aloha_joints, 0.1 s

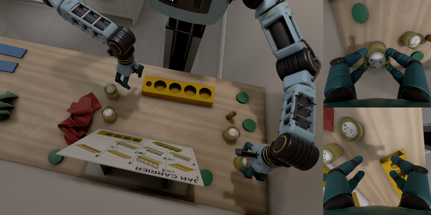R joints 82 47 -96 123 -100 83 94, 372 -124 988, 0 1 -100, -96 29 1, 56, tips 19 -36 131, 19 36 131, -19 36 131, -19 -37 131. L joints 59 46 -43 69 61 -101 18, 559 391 1020, 1 1 -100, -99 -13 -1, 37, tips 19 26 130, 19 -27 131, -19 -27 131, -19 26 131. Torso joints 793. Base. Camera 725 107 1648, -38 -9 -92, -32 95 4
[1.024, 0.810, -0.759, 1.205, 1.067, -1.771, 0.321, 0.33, 0.019, 0.026, 0.130, 0.019, -0.027, 0.131, -0.019, -0.027, 0.131, -0.019, 0.026, 0.131, 1.438, 0.812, -1.674, 2.149, -1.754, 1.445, 1.647, 0.50, 0.019, -0.036, 0.131, 0.019, 0.036, 0.131, -0.019, 0.036, 0.131, -0.019, -0.037, 0.131, 0.793, 0.000, 0.000, 0.000]

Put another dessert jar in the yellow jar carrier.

[0.949, 0.889, -0.761, 1.507, 1.159, -1.824, 0.454, 0.20, 0.019, 0.007, 0.124, 0.019, 0.003, 0.119, -0.019, 0.004, 0.118, -0.019, -0.003, 0.119, 1.451, 1.019, -1.678, 2.153, -1.745, 1.428, 1.375, 0.50, 0.019, -0.036, 0.131, 0.019, 0.036, 0.131, -0.019, 0.036, 0.131, -0.019, -0.037, 0.131, 0.792, 0.000, 0.000, 0.000]
